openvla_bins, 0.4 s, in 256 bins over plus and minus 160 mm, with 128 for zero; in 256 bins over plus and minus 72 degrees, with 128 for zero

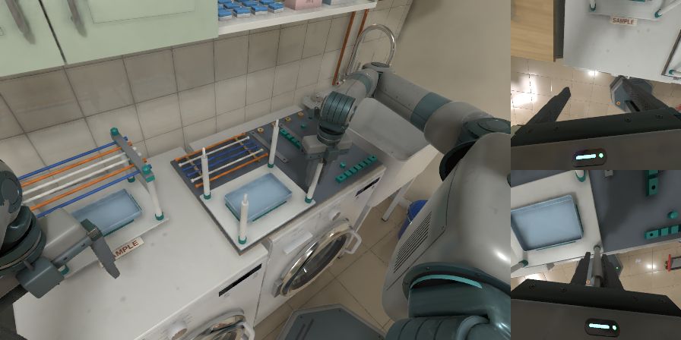R 182 33 862, -8 71 70, 96 -14 26, 27. L -286 209 433, -7 71 70, 57 -54 61, 128. Base. Camera 736, 7 -71 -70

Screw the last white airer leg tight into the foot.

128 128 128 135 67 69 54 128 128 128 128 128 128 255 128 128 128
